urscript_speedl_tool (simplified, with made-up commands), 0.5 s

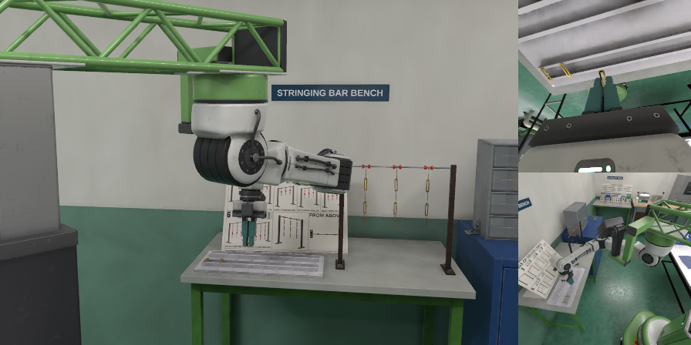R -31 430 1510, -4 98 -19, 98 0 -19, 7. Base. Camera 1337, 0 14 99, 100 0 0

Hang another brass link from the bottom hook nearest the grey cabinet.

speedl(in_tool([-0.016, 0.215, -0.055, 0.00, 0.61, 0.32]), a=5)
rq_move(254)
set_base([0.000, 0.000, 0.000])
